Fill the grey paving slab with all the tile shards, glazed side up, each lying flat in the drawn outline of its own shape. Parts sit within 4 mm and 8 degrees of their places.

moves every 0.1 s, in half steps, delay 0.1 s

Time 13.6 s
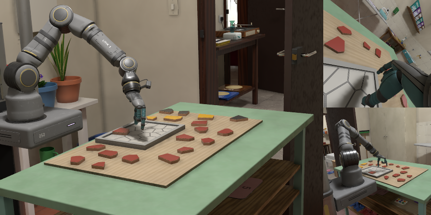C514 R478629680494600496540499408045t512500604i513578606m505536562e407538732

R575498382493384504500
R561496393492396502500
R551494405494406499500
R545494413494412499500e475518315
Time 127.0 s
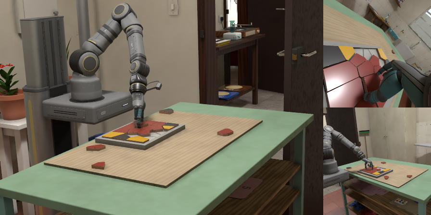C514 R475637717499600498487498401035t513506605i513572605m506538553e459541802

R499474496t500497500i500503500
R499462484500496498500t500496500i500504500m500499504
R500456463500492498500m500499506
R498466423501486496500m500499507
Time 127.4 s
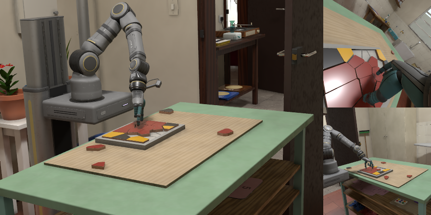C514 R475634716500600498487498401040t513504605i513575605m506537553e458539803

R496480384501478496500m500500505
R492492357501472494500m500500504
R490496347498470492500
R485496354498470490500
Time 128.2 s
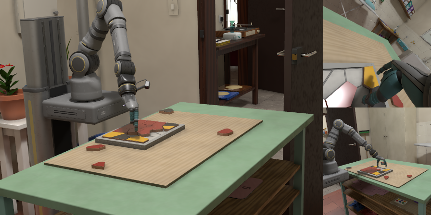C514 R472630681505600500513499401042t513501605i513577605m506536562e446531762

R451496414499466488500e370514399
R436496432501464487500e352520413
R420494450503460487500e340524432
R401502470503456487500e327532449
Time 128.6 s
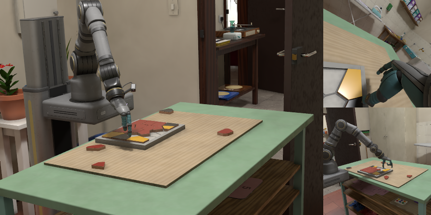C514 R465630668510600502530499405042t513501605i513577605m506536562e428533746

R382520493505454485500e321546465
R379536508503456487500
R397544514503464487500
R427540514502474491500
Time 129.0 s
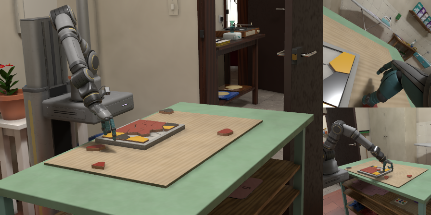C514 R449633665514599508551500414042t513501605i513577605m506536562e403539739

R459528511
R483516506
hold
hold
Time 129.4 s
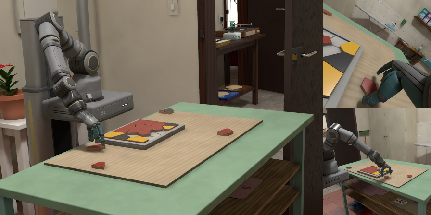C514 R440638667517598511561498421042t513501605i513577605m506536562e392544738

hold
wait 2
R500518500t499501500i500499500
R500532502t499507500i500493500
Rt500511500i500489500
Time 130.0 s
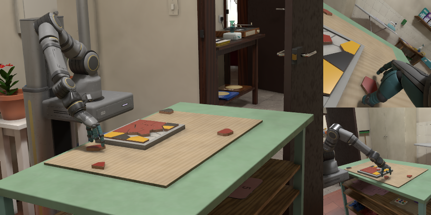C514 R440639667517598511561498421042t513501605i513577605m506536562e391545738

R502516500500502500500t500511500i500489500
Rt500509500i500489500
R502500500t500508500i500495500
Rt500504500i500497500
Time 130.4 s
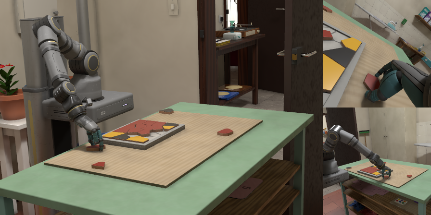C514 R439642667517598511560498420025t513512605i513565606m506536562e390547736

Rt501501499i501495499
R500498500t501504499i501490498m500500498
R500496500t501501500i501494499m500500497
R500486500t500505499i500494499
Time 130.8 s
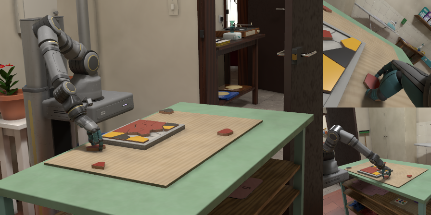C514 R440642667517598511560498420021t513514604i513560605m506536562e390547736

R504476499t500507499m500500497
R515456493500506500500m500500497
R532442485500514500500i501494499
R563440470500528500500t500507499m500500498
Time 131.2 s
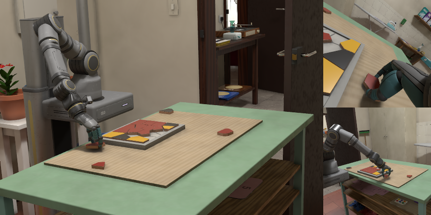C514 R440639667517598511560498420021t513514604i512560605m506536558e391545738

R593448455500544502500m500500498
R614466449500554502500
R622480451498560500500t500508499i500492499m500501498
R621490464498562500500t501509499i501491499
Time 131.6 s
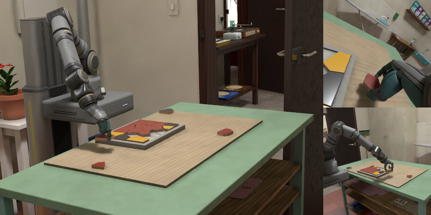C514 R451632661518598508544499410021t513515604i513560605m506536555e406539738

R614494479498564500500t501511499i501490498m500501498
R606494500496566501500t501512498i502489497
R598492518496566501500t501512498i502488497e695526589
R589490544496568501500i501488497e687538617
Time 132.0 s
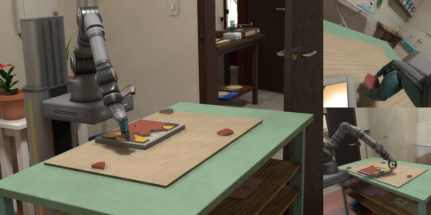C514 R469632657520598503512501401021t513515604i513559605m506538553e435539741

R578490569496570501500e672552641
R568490598495572503500e654564665
R559490622495574503500e627572679
R548490637495572503500e594574680
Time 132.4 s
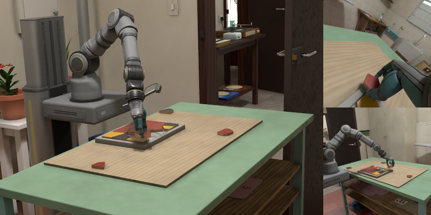C514 R481632666519598496476501403020t513515604i512559605m506538553e462545759

R537496641496568501500e562572667
R524512620496554501500e538564629
R515528591498540502500
R505530552
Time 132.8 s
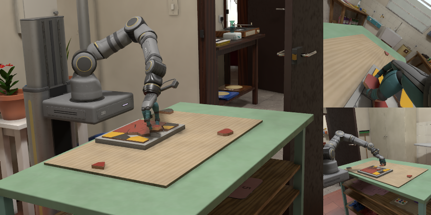C514 R489631686516598487444499417020t513515604i512559605m506538553e474555785

R502520526500512502500
R498510509
hold
hold
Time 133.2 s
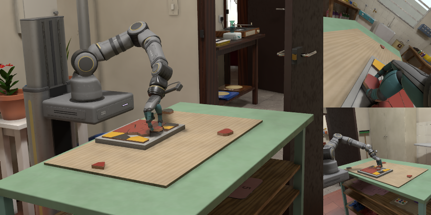C514 R490634693514598485436498423020t513515604i512559605m506538553e476560791

hold
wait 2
R497502497
R497506497
R497514497
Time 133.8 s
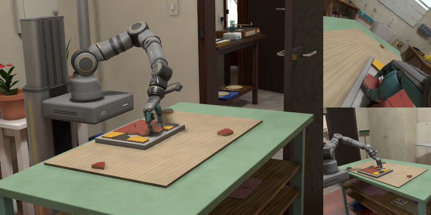C514 R489635693514598485436498424020t513515604i512559605m506538553e476560791

R498520498
R498522498
R498518498
hold
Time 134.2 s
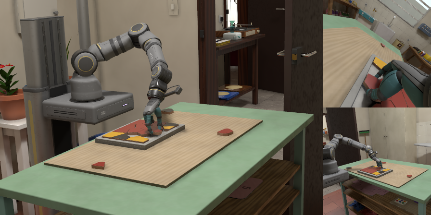C514 R489638693514598485436498424020t513515604i512559605m506538553e476561790

R500504498
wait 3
Rt500506499i501494499
R500502498t500499500i500499500
R500500498i500501500
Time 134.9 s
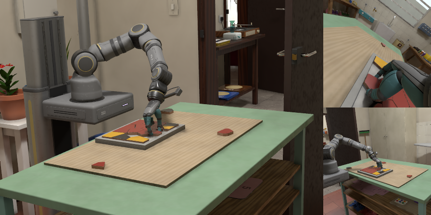C514 R489639693514598485436498424021t513515604i512559605m506538553e477562790

R500498500t500499500i500502500
R500486500t500499500i500502500
R498472498t500497500i500503500
R491454486500498502500t500492500i500510500m500499503
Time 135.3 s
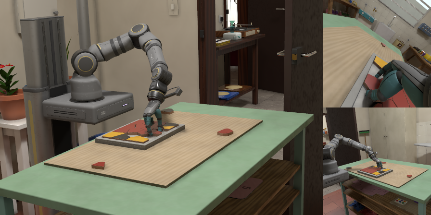C514 R489639693514598485436498424024t512513604i512561605m506538553e477562790

R483442469502494502500t500491500i500512500m500499506
R464448436503488503500t500494500m500499507
R447460405505482505500
R431478380506476509500m499500504
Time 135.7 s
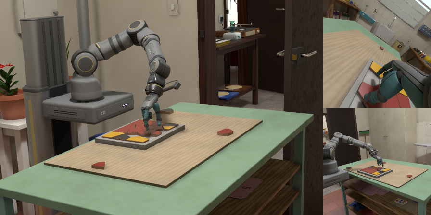C514 R487631689513598487438498422037t512505604i512572605m506536558e475557787

R422488363506472509500
R416494356506470509500
R415496355504470509500
R415498353504470509500
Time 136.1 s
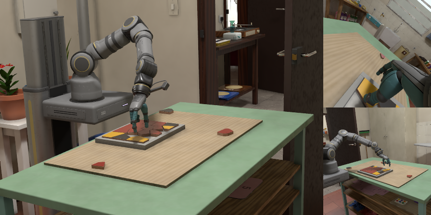C514 R476629670510599492449498414038t512504604i512574605m505536562e471552769

R415498353504470509500
R413498353504472509500
R414502355502472510500
R417522360502472510500
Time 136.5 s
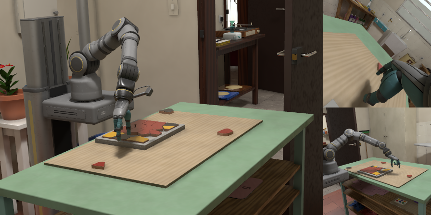C514 R463628648506600496463498407038t512504604i512574605m505536562e461553748

R423542369502472510500
R436556395502478508500
R455558424501484504500
R474544456
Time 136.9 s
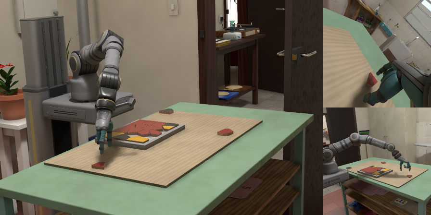C514 R450633627500600498477498403038t512504604i512574605m505536562e448564729

hold
hold
hold
hold
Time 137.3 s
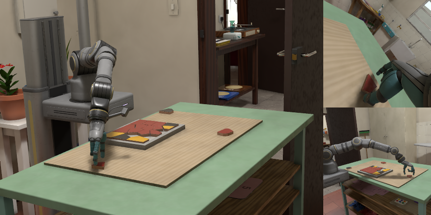C514 R447638622500600498480498402038t512504604i512574605m505536562e443571724

hold
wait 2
R500516502t500506500i500495500
R500530502t500511500i500489500
Rt500512500i500488500
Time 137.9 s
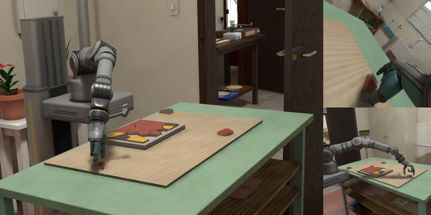C514 R447639622500600498480498402037t512505604i512573605m505536562e443572724

Rt500511500i500489500
R500504500i500494500
Rt500502500
R500498500t501500499i501496499
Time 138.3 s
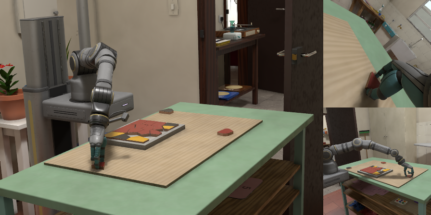C514 R447642622500600498480498402020t512516605i512562606m505536562e443573724

R500496500t501504499i501491498m500500498
R500486500t501509498i501488497m501500497
R501474504t501510498i501490498
R509456514500502502500t501512498i502490498m500500497
R521440532500506502500i502489498m500500497
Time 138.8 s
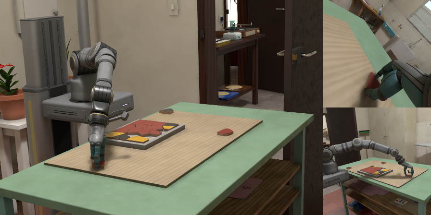C514 R447641622500600498480498402019t513516604i512559605m506536559e443572724

R543434566500514502500
R565436601500522500500t501512498m500500497e586420594
R582454632500528500500e601430617
R591472648500530500500m500500498e604450633
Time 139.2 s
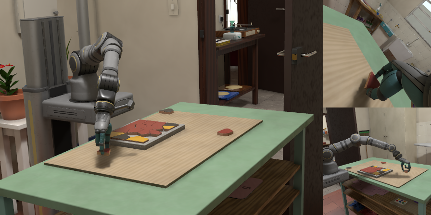C514 R452632630499600498475498403018t513516604i513559605m505536556e450563732

R595488657500532500500i501488497m500501498e597470639
R598494659500534500500
R600498661500534500500
R600498661500534502500
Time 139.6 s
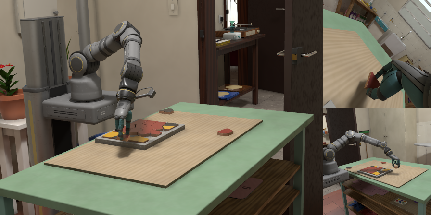C514 R467629653500600498460498408019t513516604i513559605m505537554e466556752

R598500661500534502500
R598500659500534502500
R596506653500532502500
R590516644500530502500
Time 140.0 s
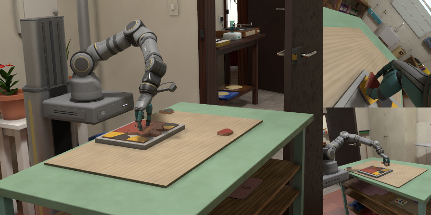C514 R482628677499600498444498417019t513516604i513559605m505537553e474557773

R572528617500524500500
R553538585500518500500
R529534549
R515522523502506500500
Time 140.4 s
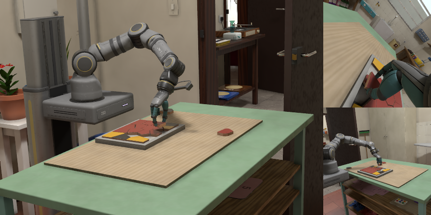C514 R494632696499600498433497425019t513516604i513559605m505537553e477561785

hold
hold
hold
hold
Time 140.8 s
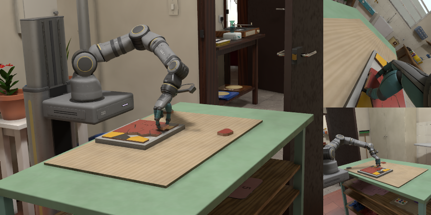C514 R496635700499600499431498427019t513516604i513559605m505537553e477563786

R496500499
R494502501500498500500
hold
R496504501
R496506501
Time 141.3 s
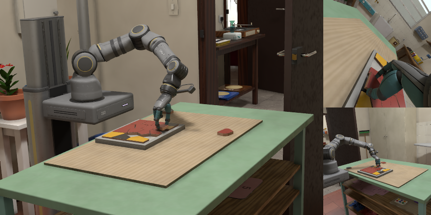C514 R496635700499600499432498427019t513516604i513559605m505537553e477563787

R498510498
hold
hold
hold
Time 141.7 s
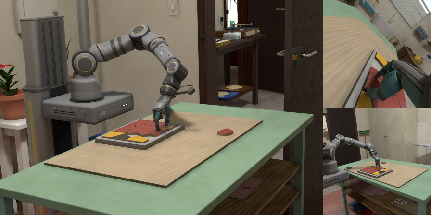C514 R495636700499600499432498427019t513516604i513559605m505537553e477563787

hold
R498500500t500509498i501491498
Rt500503500i500497500
Rt500499500i500501500
R500496498t500499500i500501500
R500486498t500498500i500502500
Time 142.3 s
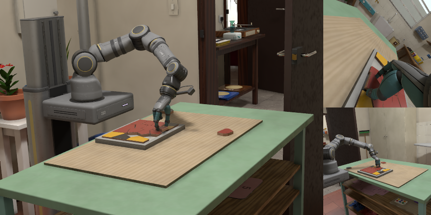C514 R495636700499600499432498427021t513515604i512560605m505537553e477563787

R500474502t500498500i500502500
R501458516500498500500t500494500i500507500m500500501
R502450536500496500500t500490500i500512500m500499505
R506458574500490500500t500485500i500516500m500500505
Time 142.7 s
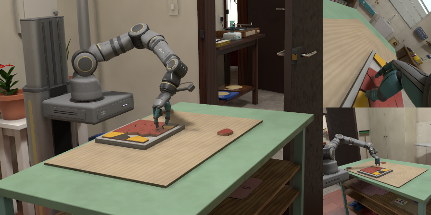C514 R495632701499600498432498426027t513511604i512565606m505537554e477561788

R508474613500486500500t500485500i500516500m500500505e463468596
R511488647500482500500t500489500i500512500m500500505e450472617
R511496665500482502500
R509500674500480502500
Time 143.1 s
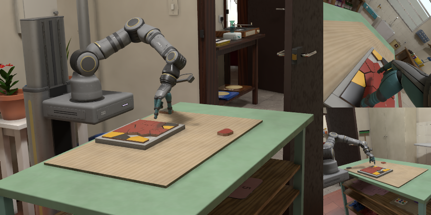C514 R497628718499600498438498421052t512495605i512584605m505537560e472556800

R510500678500480502500
R510500678502480502500
R512500679502480500500
R510500680502480502500
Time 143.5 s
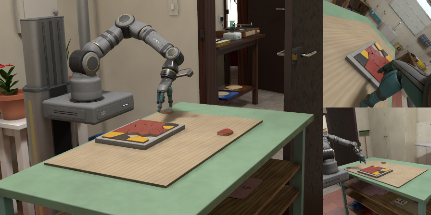C514 R499628745499600498447498415053t512494605i512583606m505537562e460553818

R512504678500478500500
R510522672500480502500
R510544661502480500500
R507556629502486502500
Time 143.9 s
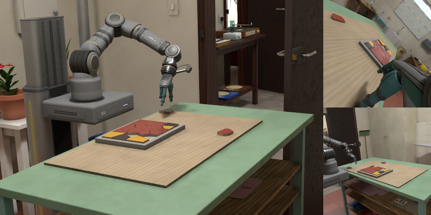C514 R501630773499600497457497410052t512494605i512583606m505537562e447552829

R506558593502490500500e482536532
R503542553
R501524524502496500500
hold
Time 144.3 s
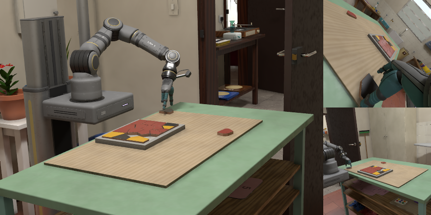C514 R502638787499600498462497408052t512494605i512583606m505537562e443557835

hold
hold
hold
R498516498500502500500t500505500i500497500
R498530498t500511500i500492500
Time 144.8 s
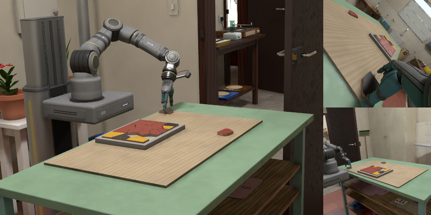C514 R502638788499600498463498407052t512494605i512583606m505537562e442557836

R498528498t500511500i500492500
R498516498500502500500t500510500i500495499
Rt500503500i500495499
R500500498t500503500i500500499
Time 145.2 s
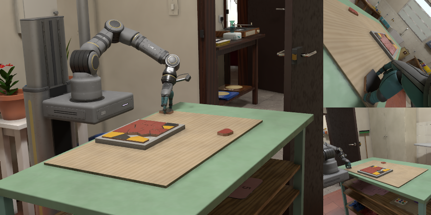C514 R502642788499600498462498408036t512506605i512574606m505537562e443559836

R500498498t500502500i500498500
R500494498t500501500i500499500
R500486498t501505500i501494500m500500499
R501474496t501510499i501489499m500500497
R505456485500496500500t501511499
